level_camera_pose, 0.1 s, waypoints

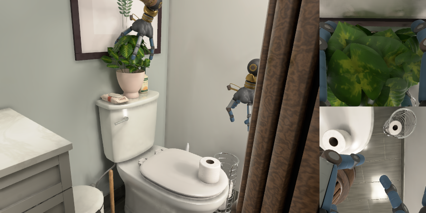R 431 432 1132, -13 99 7, 99 13 -1, 53, tips 0 -37 179, 146 0 158, 0 36 179, -146 0 158. L -145 107 1367, -40 89 21, -7 -26 96, 195, tips 0 108 180, 103 2 181, 1 -107 180, -107 1 180. Camera 1167, 1 31 95, 100 -2 0
R608608533487599507599513499053t500500500i500500500m500500500r500500500 L464527592460589521493474596195t500500500i500500500m500500500r500500500

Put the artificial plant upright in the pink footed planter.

R604609530485599508598515490053t500499500 L465525591459589521493474596192t500499500i499499500m499503501r503499502
